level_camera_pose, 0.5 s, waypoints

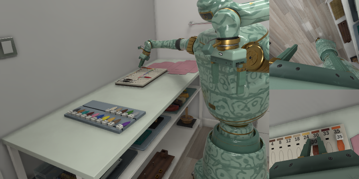R 13 413 1791, -43 88 21, 50 3 87, 22. L 282 240 645, 4 100 1, -26 0 97, 110. Base. Camera 490, -3 33 94, 100 10 0
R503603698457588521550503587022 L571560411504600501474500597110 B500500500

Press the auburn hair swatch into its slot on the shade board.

R503606699458588523551502586000 L570560411
